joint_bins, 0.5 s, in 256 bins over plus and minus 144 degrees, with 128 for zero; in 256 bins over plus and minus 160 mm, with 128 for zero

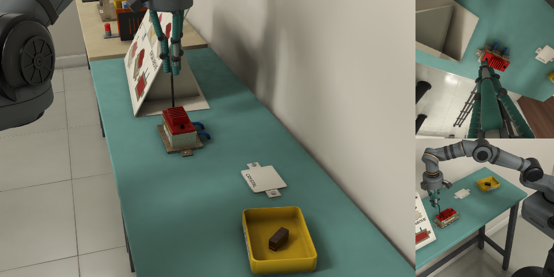R joints -22 -32 57 48 -25 88 -41, 501 460 150, 0 2 -100, 93 -37 0, 13. Torso joints 849. Base. Camera 297 -572 550, 23 84 -49, 96 -27 -2

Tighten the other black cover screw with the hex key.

128 128 128 128 128 128 132 1 128 128 128 128
